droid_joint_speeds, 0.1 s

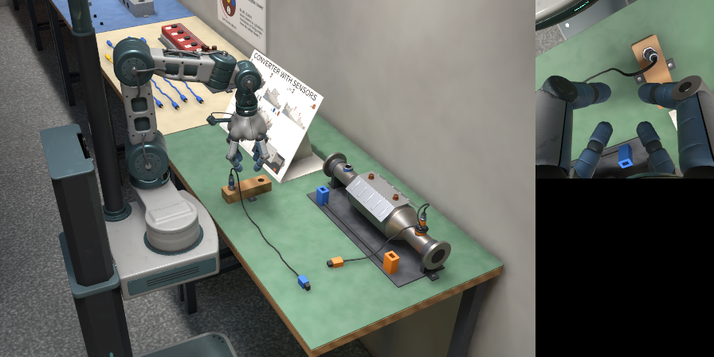R joints -94 105 -8 120 0 69 -34, 319 117 162, 0 0 -100, 91 41 0, 50, tips 0 -35 158, 34 0 157, 0 34 158, -35 0 158. Torso joints 577. Base. Camera -210 -1246 1118, 33 75 -57, 92 -40 0

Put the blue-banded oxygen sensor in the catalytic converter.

[-0.33, -0.22, 0.02, 0.36, -0.01, -0.34, -0.58, 0.69, 0.000, 0.000, 0.000, 0.000, 0.000, 0.000, 0.000, 0.000, 0.000, 0.000, 0.000, 0.000, 0.000, 0.000, 0.000, 0.00]
